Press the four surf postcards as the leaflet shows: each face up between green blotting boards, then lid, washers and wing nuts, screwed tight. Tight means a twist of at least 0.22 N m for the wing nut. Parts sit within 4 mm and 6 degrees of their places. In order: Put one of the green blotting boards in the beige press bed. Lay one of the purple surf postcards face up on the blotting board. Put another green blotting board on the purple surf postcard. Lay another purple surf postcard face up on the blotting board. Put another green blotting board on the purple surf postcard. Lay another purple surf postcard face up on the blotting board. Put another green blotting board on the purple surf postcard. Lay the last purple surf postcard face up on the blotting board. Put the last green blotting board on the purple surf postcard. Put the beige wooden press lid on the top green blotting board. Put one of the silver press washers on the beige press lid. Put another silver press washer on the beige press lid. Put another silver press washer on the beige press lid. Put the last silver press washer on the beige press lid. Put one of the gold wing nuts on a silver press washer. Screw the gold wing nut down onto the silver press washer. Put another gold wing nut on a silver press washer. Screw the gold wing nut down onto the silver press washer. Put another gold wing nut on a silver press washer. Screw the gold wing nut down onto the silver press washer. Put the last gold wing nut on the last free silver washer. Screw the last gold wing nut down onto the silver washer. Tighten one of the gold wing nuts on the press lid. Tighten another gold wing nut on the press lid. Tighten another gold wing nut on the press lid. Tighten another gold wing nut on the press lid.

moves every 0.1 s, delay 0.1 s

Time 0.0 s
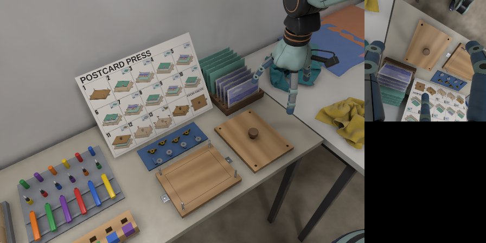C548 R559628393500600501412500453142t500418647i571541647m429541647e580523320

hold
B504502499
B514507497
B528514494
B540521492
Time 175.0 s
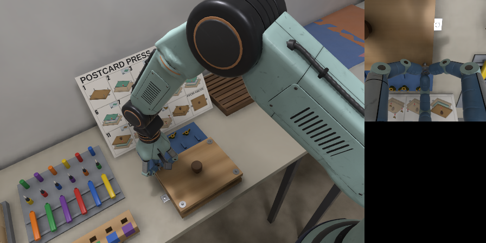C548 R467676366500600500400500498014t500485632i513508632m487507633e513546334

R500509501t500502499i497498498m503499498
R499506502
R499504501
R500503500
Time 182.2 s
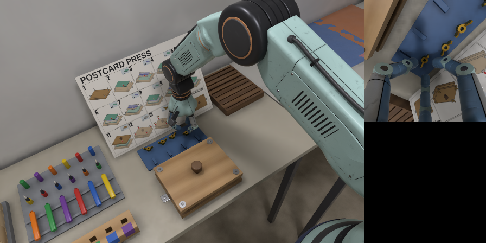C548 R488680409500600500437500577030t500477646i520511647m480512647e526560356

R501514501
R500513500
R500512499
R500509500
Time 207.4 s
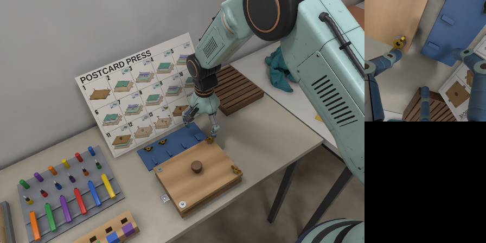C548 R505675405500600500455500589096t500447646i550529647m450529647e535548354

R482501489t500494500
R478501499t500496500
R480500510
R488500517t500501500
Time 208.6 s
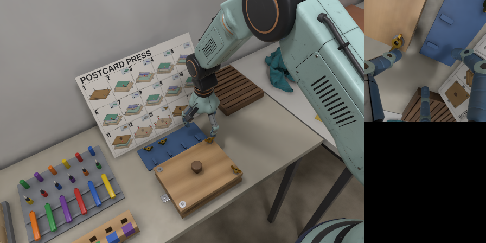C548 R505675405500600500455500589096t500447646i550529647m450529647e535548355

R484500486t500494501
R478501495t500495501
R479501507
R485500516
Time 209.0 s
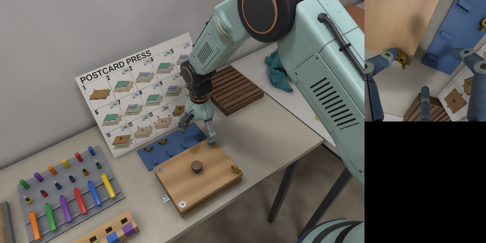C548 R500675400500600500454500589101t500440647i550529647m450529647e532547352

R496500521t500503500
R507500520t500504500
R515500514t500506500
R520500504t500505500
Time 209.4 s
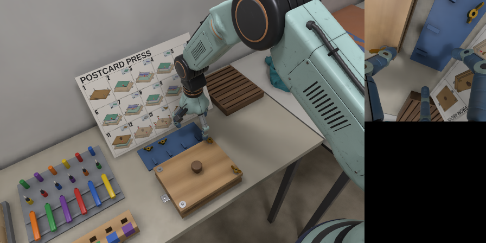C548 R498675408500600500455500589101t500439647i550529647m450529647e532552356

R521501494t500503500
R514501485
R505500480t500498500
R495500480t500496500
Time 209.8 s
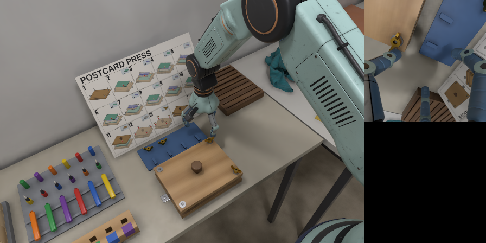C548 R505676405500600500455500589096t500447647i550529647m450529647e535547354

R486500485t500494500
R480500494t500495500
R478501504t500497500
R483500514
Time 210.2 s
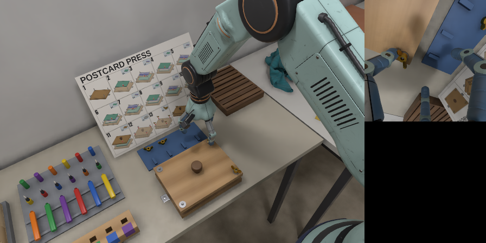C548 R501676400500600500454500589101t500440647i550529647m450529647e532547352

R492500520t500502500
R503500520t500505500
R513500516t500506500
R519500507t500506500
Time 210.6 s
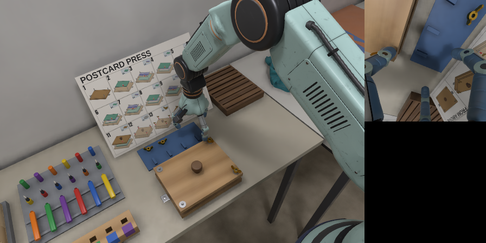C548 R498676407500600500455500589102t500439646i550529647m450529647e532552355

R521501497t500504500
R516501488
R507500483
R500500486t500497501
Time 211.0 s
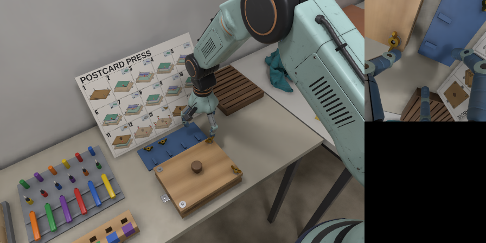C548 R505676405500600500455500589096t500447646i550529647m450529647e535548355

R499500492t500495501
Rt500493500
Rt500493500
Rt500494500
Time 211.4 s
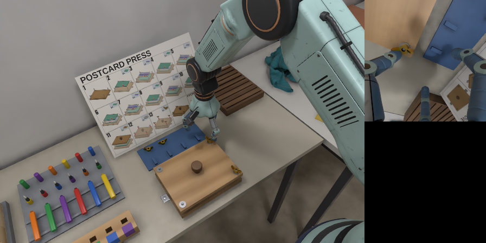C548 R505676403500600500454500589097t500445647i550529647m450529647e534547354

Rt500494500
hold
Rt500496499
hold
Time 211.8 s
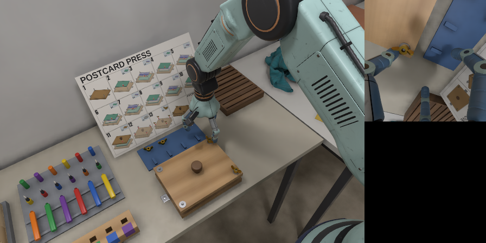C548 R505676402500600500454500589100t500441647i550529647m450529647e534547354

Rt500502499i497498500m503498500
R501498500t500513500i489494500m510494500
R503496501m510494500
R504490500t500510500i490494500m510494500
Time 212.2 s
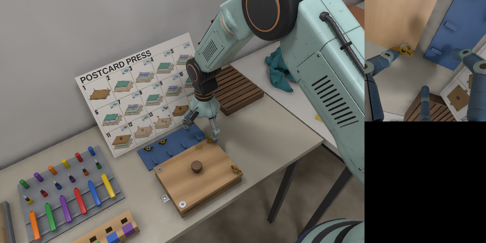C548 R505676402500600500454500589093t500444646i547527647m453527647e534547354

R502483497t500505500i490494500m510494500
R489485495500502500500t500511500i490494500m510494500
R472494494500503500500t500511500i489494500m511494500
R458499494500503500500t500512500i489494500m511494500
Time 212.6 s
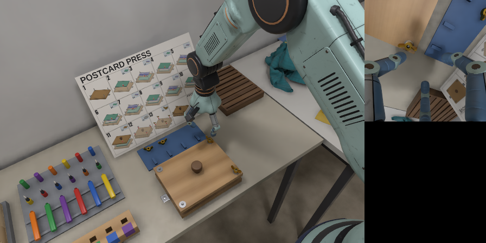C548 R504670401500600500456500590065t500457647i534519647m466520647e535543351

R452500493500504500500t500512500i489494500m511494500
R450499492500504500500t500512500i495497500m505497500
R450500492500504500500t500505500i496498500m505497500
R449500492500504500500i498499499m503499499
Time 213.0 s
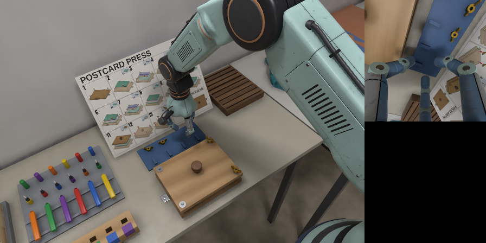C548 R485670399500600500460500592037t500473647i522513647m477513647e525548349

R449500492500504501500t500508497i488493495m512493495
R454501493500503501500t500503499i496498499m504498499
R459503494500503501500t500509497i490494496m510494496
R471512496500504501500t500498501i505503502m495503502
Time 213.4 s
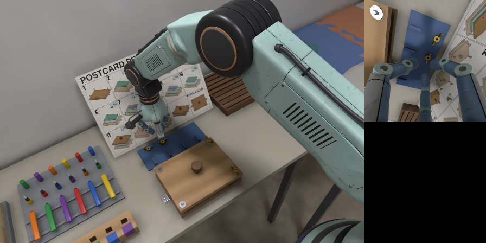C548 R463670395501600500466500594021t500479645i515509644m485509644e515558346

R483521498500504500500
R493522499500504500500t500496502i507504503m493504503
R498516500500504501500t500498501
R500509500
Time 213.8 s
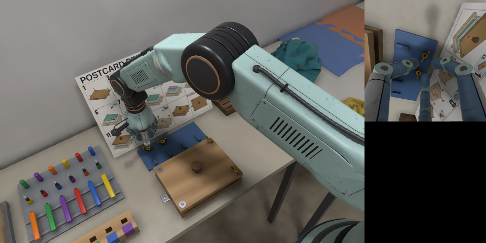C548 R454677394501600500472501596028t500478646i519511646m481511646e509568346

hold
hold
hold
R500504499500502500500
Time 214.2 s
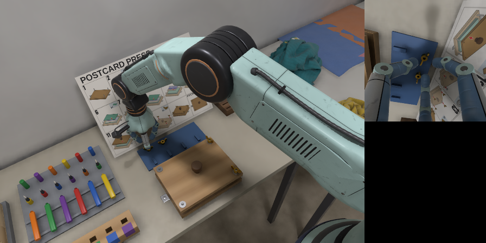C548 R454679394500600500473500596030t500477646i520511647m480512647e509569346

R500509499500503500500
R500513498500504500500
R499515498501504500500
R499513499501503500500
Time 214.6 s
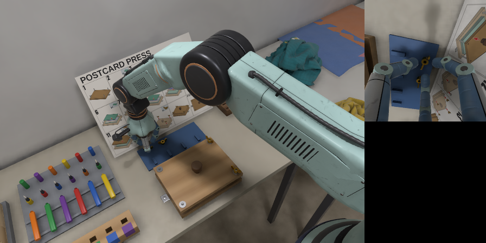C548 R454683394500600500478500598030t500477646i520511647m480512647e509571346

R500511500
R500509500
R500507500
R500504500
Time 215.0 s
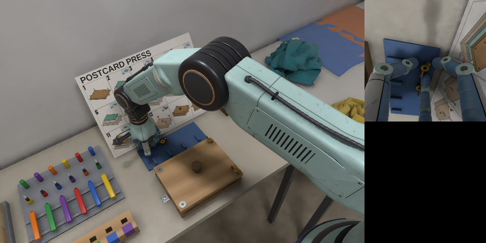C548 R454688393500600500480500598030t500477646i520511647m480512647e508575346

hold
hold
Rt500505500i496498500m504498500
hold
Ri496498500m504498500
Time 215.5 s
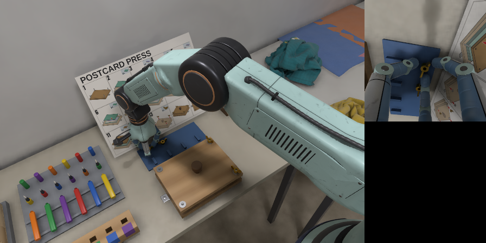C548 R454688393500600501480499598024t500481646i517510646m482510646e508575346

Rt500504500i496498500m504498500
Rt500504500i496498500m504498500
Rt500504500i496498500m504498500
Rt500504500i496498500m504498500
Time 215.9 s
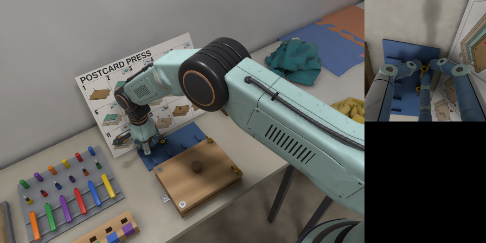C548 R454688393500600501480499598015t500485646i513508646m486508646e508575346

R500503500t500499500i496498500m504497500
Rt500499500i501500500m504497500
Rt500501499i499499499m501499499
Rt500506498i496498498m504498498
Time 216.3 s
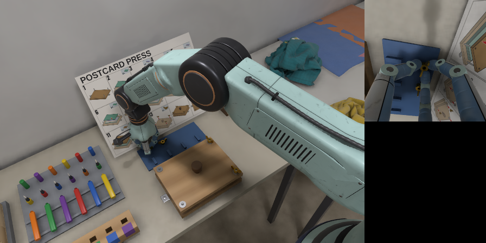C548 R454688394500600501480499598013t500484647i512507647m488507647e508575346

Rt500505498m503498498
R500500500
R500496500i497497498
R500490500
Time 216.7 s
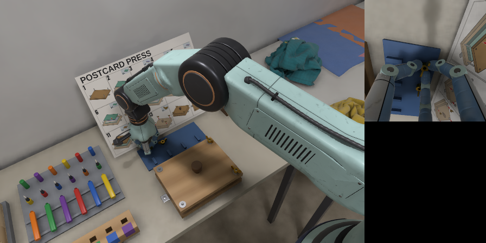C548 R454688393500600500480500598012t500485646i511507646m489507646e508575346

R500483500
R500476500500491500500
R501468499499474500500
R503466494499462500500
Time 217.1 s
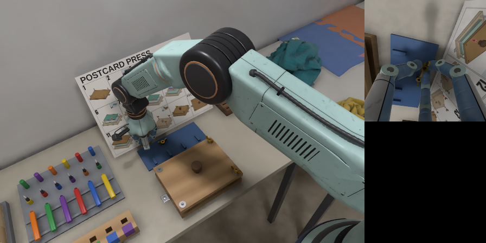C548 R454679393500600500470499595011t500485646i511507646m489507646e509570346

R508473486500458500500
R513483475500458500500
R519492464500458499500t500504499i498496499
R524497456500458499500
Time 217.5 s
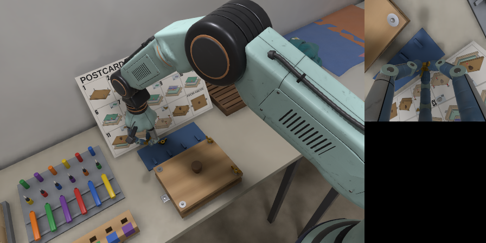C548 R460669383500600501415499553012t500485646i511507646m489507646e513553339

R526499453499459500500
R526499453499459500500
R525499453499458499500
R526499452499458499500
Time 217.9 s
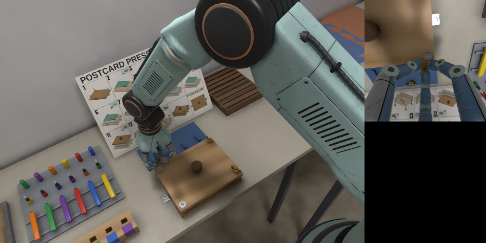C548 R469669365499600501400499501012t500485647i511506646m489507646e516542333

R525499453499459499500
R524499456500459500500
R522499459500459500500m502496499
R518499467499459499500
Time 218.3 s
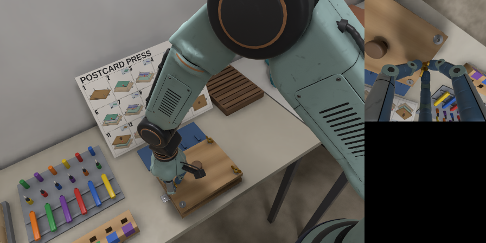C548 R481668343499600501424500436012t500485647i511506646m489507646e520530322

R512499478499459499500
R506500489499468500500
R502500496499485500500
hold
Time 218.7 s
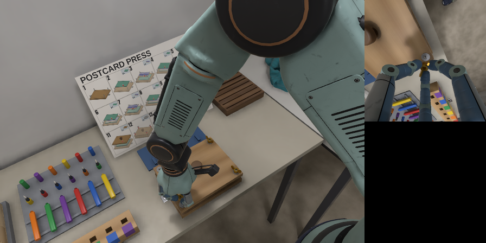C548 R484668336500600500459500409012t500485647i511506646m488507647e521528319

R500500500500500500500
hold
hold
R501506500503500499500
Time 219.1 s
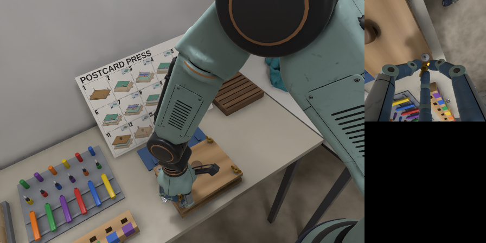C548 R484668336500600500459500409012t500485647i511506646m488507647e521528319

R502512499505500498500
R501514498504500499500
R500512499
R499509499501500500500
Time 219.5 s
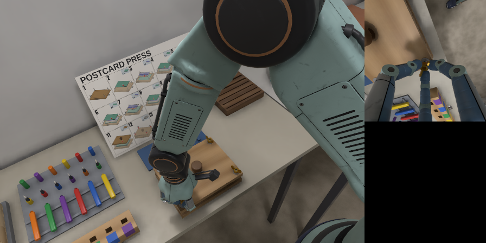C548 R485673336501600505459505409012t500485647i511506646m488507647e517531319

R499506500
R499504500
R500503500500504500500
R500502501499524501500
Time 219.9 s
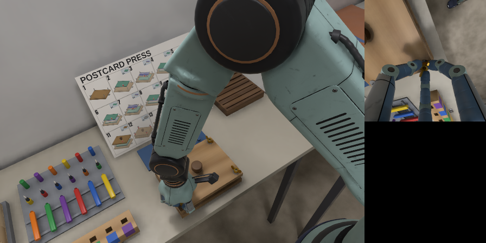C548 R484675336502600505458506410011t500485647i511506646m488507647e515533319

R499501501499544501500
R499501501499554501500
R500501502499556501500
R500501502499556501500
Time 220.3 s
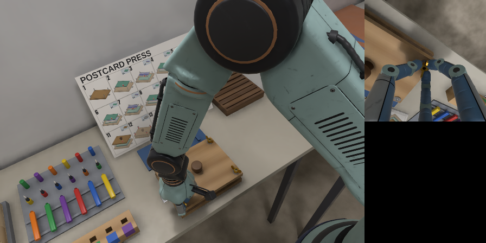C548 R484676336502600503412503452011t500485647i512505646m489508647e515533320

R501501502499556502500i497499499m501495498
R501500502499556502500
R501500502500553502500
R501501501500532501500
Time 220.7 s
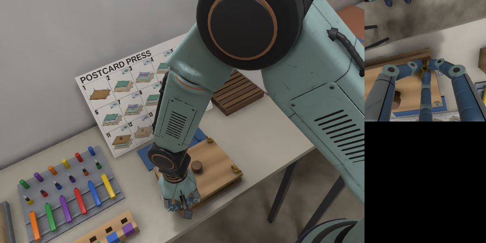C548 R484675336501600500405501532011t500485647i512505647m489508646e516533322

R501500501500512500500
R501500501500502500500i496499498
hold
Rt500503498i496500498m500496499
Rt500501500i499500500m500499500
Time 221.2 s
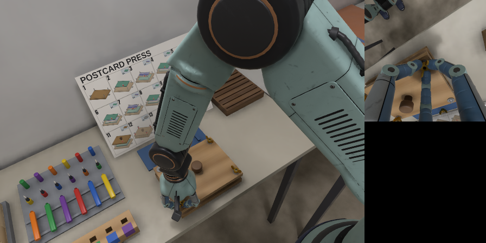C548 R484676337500600500414500550011t500485647i512505647m490508646e516533322

Rt500499500i501500500m499501500
Rt500497500i503501500m497502500
Rt500495500i504502500m495502500
Rt500484499i515510499m483507500
Rt500475500i523515500m474512500
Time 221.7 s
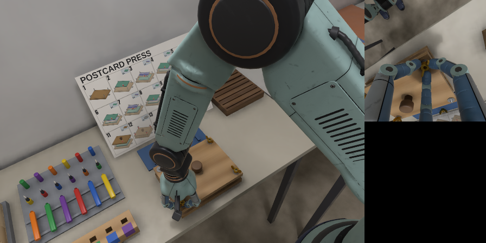C548 R484676337500600500414500550018t500482647i515507647m488510646e516533322

Rt500467500i530519500m469516500
Rt500474500i525515500m475514500
hold
hold
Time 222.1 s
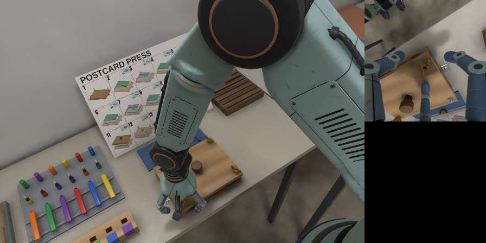C548 R485676337500600500413500550085t500448647i544525647m457525647e516533322

hold
R499500500
R495500502m499500500
R491500504
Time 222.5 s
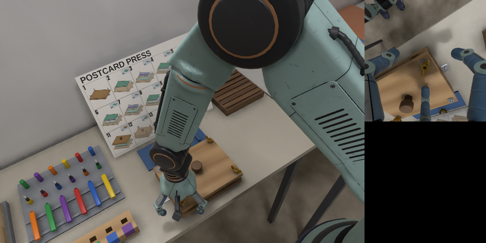C548 R484676337500600500413500550099t500443647i550529647m451529646e516534322

R486499506
R483499507
R483499507
R484499506
